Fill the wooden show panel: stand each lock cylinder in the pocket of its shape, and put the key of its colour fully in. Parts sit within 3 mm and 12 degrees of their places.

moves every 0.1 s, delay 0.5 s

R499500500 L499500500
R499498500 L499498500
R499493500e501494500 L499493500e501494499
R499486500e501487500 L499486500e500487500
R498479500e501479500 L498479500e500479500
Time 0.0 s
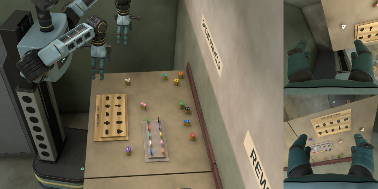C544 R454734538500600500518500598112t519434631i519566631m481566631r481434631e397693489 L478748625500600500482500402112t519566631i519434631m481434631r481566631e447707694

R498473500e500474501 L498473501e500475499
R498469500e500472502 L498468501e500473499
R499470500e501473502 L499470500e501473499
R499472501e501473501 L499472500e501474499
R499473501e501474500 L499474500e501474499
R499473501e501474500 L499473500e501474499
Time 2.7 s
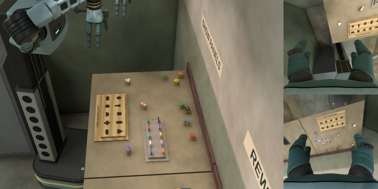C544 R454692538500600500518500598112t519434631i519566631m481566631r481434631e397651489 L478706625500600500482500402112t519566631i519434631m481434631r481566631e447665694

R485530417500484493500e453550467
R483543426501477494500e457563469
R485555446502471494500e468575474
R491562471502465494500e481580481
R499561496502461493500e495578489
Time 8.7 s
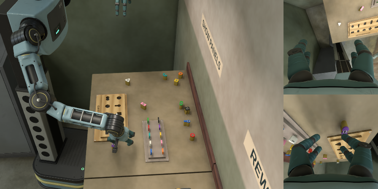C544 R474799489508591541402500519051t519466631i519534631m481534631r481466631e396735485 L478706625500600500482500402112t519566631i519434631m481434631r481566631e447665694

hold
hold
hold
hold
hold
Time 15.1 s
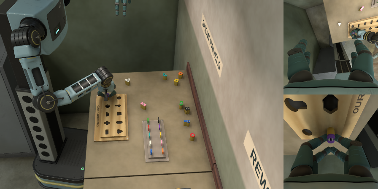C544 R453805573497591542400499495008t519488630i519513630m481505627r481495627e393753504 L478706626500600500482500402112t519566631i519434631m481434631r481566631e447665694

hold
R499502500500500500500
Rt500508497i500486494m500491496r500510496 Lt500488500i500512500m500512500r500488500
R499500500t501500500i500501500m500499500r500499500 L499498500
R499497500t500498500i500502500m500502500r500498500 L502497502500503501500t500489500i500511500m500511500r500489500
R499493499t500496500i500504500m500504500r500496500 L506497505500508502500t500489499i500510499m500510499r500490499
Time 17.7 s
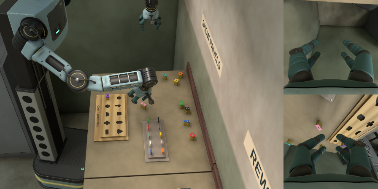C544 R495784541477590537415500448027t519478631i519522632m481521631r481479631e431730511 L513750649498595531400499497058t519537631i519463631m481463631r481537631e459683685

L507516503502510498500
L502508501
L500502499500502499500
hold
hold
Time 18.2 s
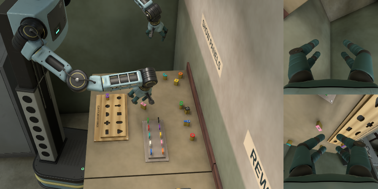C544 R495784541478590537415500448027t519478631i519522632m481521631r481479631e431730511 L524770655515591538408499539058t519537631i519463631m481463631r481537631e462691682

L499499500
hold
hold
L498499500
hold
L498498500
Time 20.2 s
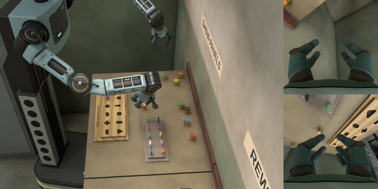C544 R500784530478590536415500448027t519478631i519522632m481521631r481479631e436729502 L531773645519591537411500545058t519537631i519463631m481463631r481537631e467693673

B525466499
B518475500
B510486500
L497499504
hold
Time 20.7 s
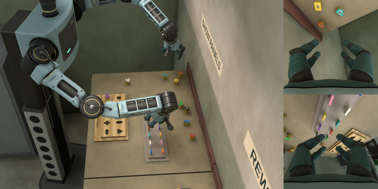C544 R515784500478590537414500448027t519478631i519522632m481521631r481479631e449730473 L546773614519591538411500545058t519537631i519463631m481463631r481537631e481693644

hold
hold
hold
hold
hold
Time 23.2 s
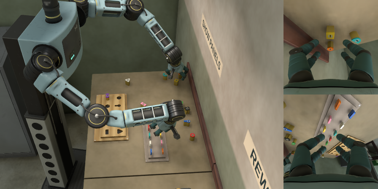C544 R520784490478590537414500448027t519478631i519522632m481521631r481479631e455730460 L551800605519591538410500544058t519537631i519463631m481463631r481537631e489708623

L498516500
L498520500500502500500t500488500i500512500m500512500r500488500
L498518500500501500500t500488500i500513500m500513500r500487500
L498511500t500488500i500513500m500513500r500487500
L498505500t500488500i500513500m500513500r500487500
Lt500497499i500505498m500505498r500495498
Lt500492496i500514494m500512494r500488494
Lt500485492i500524487m500520489r500480489
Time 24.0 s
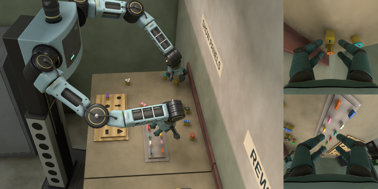C544 R520784490478590537414500448027t519478631i519522632m481521631r481479631e455730460 L551806605519591537411500545035t519525631i519474631m481474631r481526631e489710621

Lt500481491i500528485m500524487r500476487
L497496499m500517491r500483491
L495489497i500528486
L486480490500498500500
L473470480500495500500
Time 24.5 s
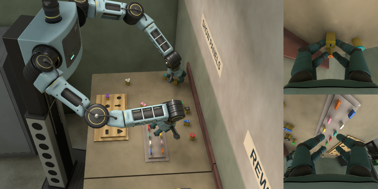C544 R519784490478590537414500448027t519478631i519522632m481521631r481479631e455730460 L551808605519591537411500546016t519516631i519483631m481490629r481510629e489712620

L458469469500492500500
L447475461500490500500
L440484455500489501500
L437492453500488501500
L436497452500488501500
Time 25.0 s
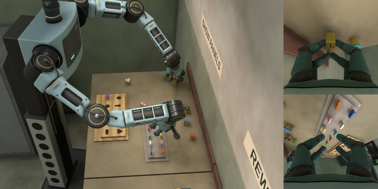C544 R520784490478590537414500448027t519478631i519522632m481521631r481479631e455730460 L548804603519591538411500545015t519515630i519484631m481495627r481505627e489710622

L435499452500488501500
L435499452500488501500
L435499452500487500500
L435499452500487500500e503513463
L436500452500488500500e501515460
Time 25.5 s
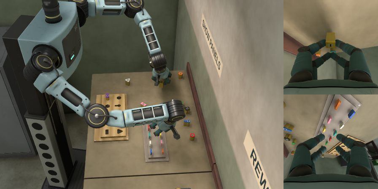C544 R520784490478590537414500448027t519478631i519522632m481521631r481479631e455730460 L526796586514591540405501531015t519515630i519484631m481495627r481505627e489704623

L436500452500488501500e499515457
L436500452500488501500e495519456
L440503455500489501500e492520457
L447509461500491501500
L460512471499493500500
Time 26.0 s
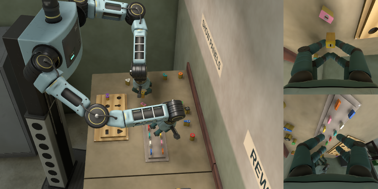C544 R520784490478590537414500448027t519478631i519522632m481521631r481479631e455729460 L498796566507591542401501514015t519515630i519484631m481495627r481505627e491708612

L475512483
L488509493499498500500
hold
hold
hold
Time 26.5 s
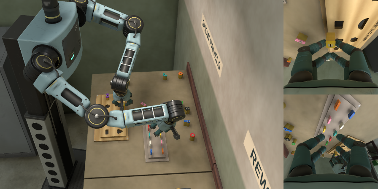C544 R519784490478590537414500448027t519478631i519522632m481521631r481479631e455730460 L473798547500590543400500498015t519515630i519484631m481495627r481505627e489716593

hold
hold
hold
hold
hold
hold
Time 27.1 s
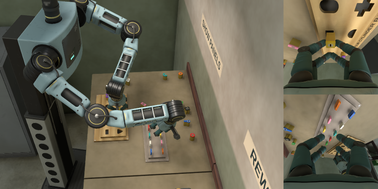C544 R520784490478590537414500448027t519478631i519522632m481521631r481479631e455730460 L469801544498591542400500496015t519515630i519484631m481495627r481505627e487720588

L500500501
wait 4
L500501502500501499500
L501503502500502498500
L501505502
L500506502
L500506501
L499506501
L499505501
L499505501
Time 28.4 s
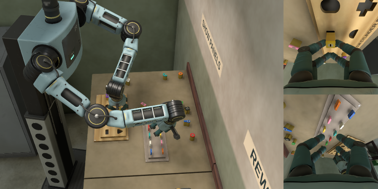C544 R520784490478590537414500448027t519478631i519522632m481521631r481479631e455730460 L470802544500591542400502497015t519515630i519484631m481495627r481505627e487720589

L499505501
L499505501
hold
hold
L500501501t500485494i500525488m500513493r500487493
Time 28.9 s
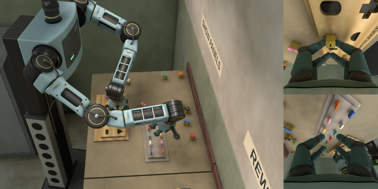C544 R520784490478590537414500448027t519478631i519522632m481521631r481479631e455730460 L470805545501591542400502497015t519515630i519484631m481495627r481505627e486721588

L500499501t500494498i500511496m500506497r500494497
L500494501t500501500i500499500m500499500r500501500
L501488504t500503500i500497500m500497500r500503500
L508481512500498500500t500504500i500495500m500496500r500504500
L517479523500495500500t500515500i500486499m500482502r500518502
L529484537501492500500t500521500i500483500m500476504r500524504
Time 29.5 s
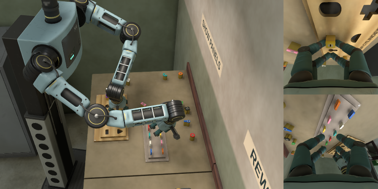C544 R519784490478590537414500448027t519478631i519522632m481521631r481479631e455729460 L470806545501591542400502497015t518515630i519484631m481495627r481505627e486722588

L539491548501489500500t500516500i500487500m500478503r500522503
L545496555500487501500t500506500m500485502r500514502
L547498558500487501500r500508501
L546499558500487500500
L546499558501487500500
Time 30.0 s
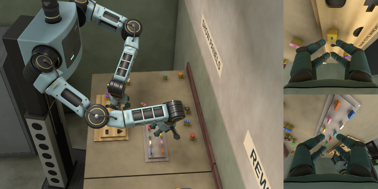C544 R519784490478590537414500448027t519478631i519522632m481521631r481479631e455730460 L472801548500591542400502495027t518522630i519478631m481489627r481511627e488718592

L546500558501487500500
L546500558500487500500m500499500
L547499558500487500500
L547499557500487500500
L547499557500487500500
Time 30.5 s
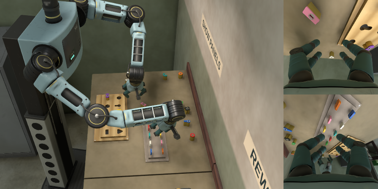C544 R520784490478590537414500448027t519478631i519522632m481521631r481479631e455730460 L491798570491591541402501478054t518536631i519465631m481466631r481534631e490712614

L546499556500487499500
L543499553500488499500
L537500547501490499500
L527501533501493499500
L516503519501496499500
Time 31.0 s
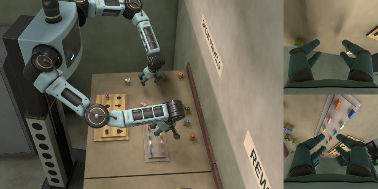C544 R520784490478590537414500448027t519478631i519522632m481521631r481479631e455730460 L512799594483591538409500459054t518536631i519465631m481466631r481534631e487708629

L507505508
L501505502
L499503500
L498501499500500500500
hold
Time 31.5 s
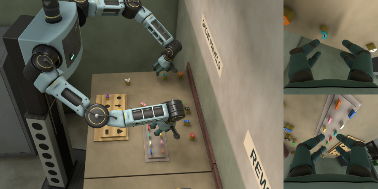C544 R520784490478590537414500448027t519478631i519522632m481521631r481479631e455730460 L529799615476591535417499444054t518536631i519465631m481465631r481534631e486710631

hold
L499499500
hold
hold
hold
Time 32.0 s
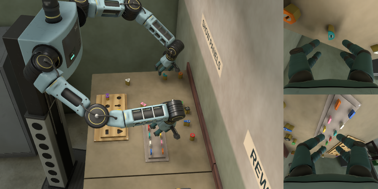C544 R520784490478590537414500448027t519478631i519522632m481521631r481479631e455730460 L531801617476591535418500443054t518536631i519465631m481465631r481534631e486711629

hold
hold
L498499499
L498499498
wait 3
L498507499500501500500t500494500i500506500m500506500r500494500
L497516499t500488500i500512500m500512500r500488500
L497520499t500488500i500512500m500512500r500488500
L498517499t500489500i500512500m500512500r500487500
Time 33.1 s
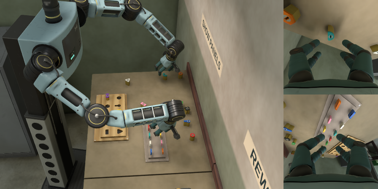C544 R520784490478590537414500448027t519478631i519522632m481521631r481479631e455730460 L531801617476591535418500443054t518536631i519465631m481465631r481534631e486711629

L498510499t500489500i500512500m500512500r500487500
Lt500489500i500512500m500512500r500488500
L498501500t500490500i500507500m500505500r500494500
Lt500496500i500505500m500505500r500495500
Lt500498499i500506498m500505498r500494498
Lt500492496i500517492m500515493r500485493
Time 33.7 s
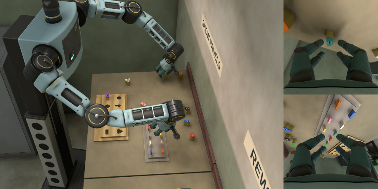C544 R520784490478590537414500448027t519478631i519522632m481521631r481479631e455730460 L531806617476590535418500443030t518523631i519477631m481477631r481523631e486715626

L497496498500499500500t500485492i500526486m500523488r500477487
L494489495500496500500t500483492i500527486m500521488r500479487
L487481488500489500500t500483492r500481489
L477475479500480500500i500527486m500518490
L468476470500472500500
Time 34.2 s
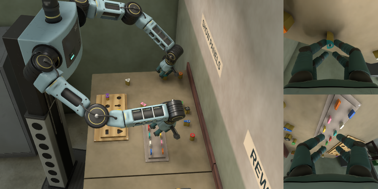C544 R519784490478590537414500448027t519478631i519522632m481521631r481479631e455730460 L531807617476591535418500443013t518514631i519484632m481488631r481511631e486715626

L463483465500467500500
L461491462500465500500
L460496461500464501500
L460499461500464501500e495502508
L461499461500464501500e495502508
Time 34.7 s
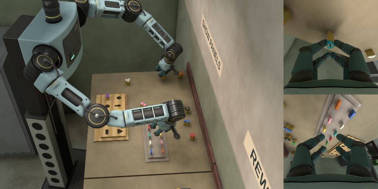C544 R520784490478590537414500448027t519478631i519522632m481521631r481479631e455730460 L527803613472591532424500435010t518513630i519486631m481494628r481505628e486712629

L461499461500463500500e494501510
L461499460499463500500
L461499460499463500500
L461499460499464501500
L462499461499464501500
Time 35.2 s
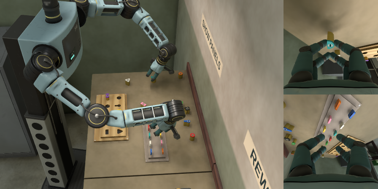C544 R520784490478590537414500448027t519478631i519522632m481521631r481479631e455730460 L511799597461591515464501407010t518513630i519487631m481494628r481505628e483711635

L463499461499463501500
L463499461499463500500
L463499460499463500500
L463499461499464500500
L464499461499464501500e499506498
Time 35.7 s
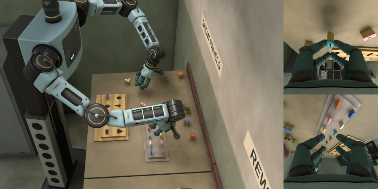C544 R520784490478590537414500448027t519478631i519522632m481521631r481479631e455729460 L495799580459591494517500401010t518513630i519487631m481494628r481505628e480712640

L464499461499464501500
L464499461499464500500
L464499462500464500500
L464499463499464500500
L465498464499464500500
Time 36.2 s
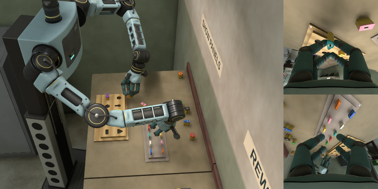C544 R520784490478590537414500448027t519478631i519522632m481521631r481479631e455729460 L480799564469591473565500424010t518513630i519487631m481494628r481505628e477714643

L467499466499466500500
L474499471499471500500
L482501480499479500500
L489503489499488500500
L494505495
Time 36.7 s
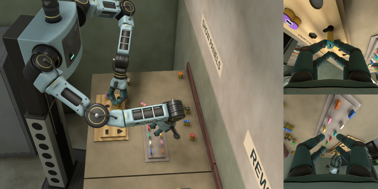C544 R520784490478590537414500448027t519478631i519522632m481521631r481479631e455729460 L465799547486591461594500466010t518513630i519487631m481494628r481505628e477721639

L498505499500498500500
hold
hold
hold
hold
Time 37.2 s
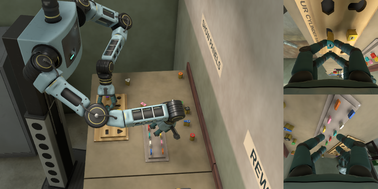C544 R519784490478590537414500448027t519478631i519522632m481521631r481479631e456729460 L456799536501591458600500504010t518513630i519487631m481494628r481505628e472734632

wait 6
L499500501
hold
hold
L499500501500499500500
L498502501499498501500
L498504501e500500501
L499505501e501500500
L499506501500499500500e501500499
L499506500
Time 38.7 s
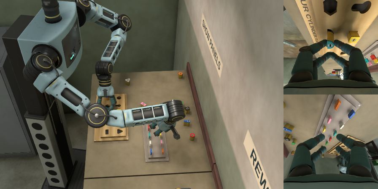C544 R520784490478590537414500448027t519478631i519522632m481521631r481479631e456729460 L455801536502591458600500505010t518513630i519487631m481494628r481505628e472735632

L499506500
L499505500
L499505500
L499505500
L499504501
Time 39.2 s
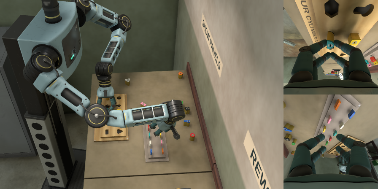C544 R519784490478590537414500448027t519478631i519522632m481521631r481479631e456729460 L455803536502590457600501507010t518513630i519487631m481494628r481505628e471736632

L499503501
hold
hold
L499501501t500486494i500523488m500516491r500484491
L499499500t500494498i500510496m500507497r500493497
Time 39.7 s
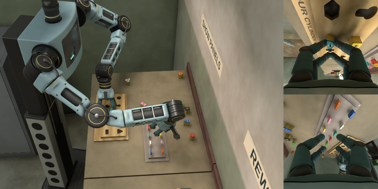C544 R520784490478590537414500448027t519478631i519522632m481521631r481479631e456729460 L455805536502591458600501508010t518513630i519487631m481494628r481505628e471737631

L500494501t500501500i500499500m500499500r500501500
L502488503500499500500t500503500i500497500m500497500r500503500
L512481510499495500500t500505500i500496500m500495500r500504500
L524479519500490500500t500515500i500486499m500483501r500518501
L540484531500484499500t500522500i500476499m500473502r500528502e497476532
L552492540500479499500t500518500i500479499m500475502r500526502e492473536
L560497546500477500500t500510500i500488500r500518501
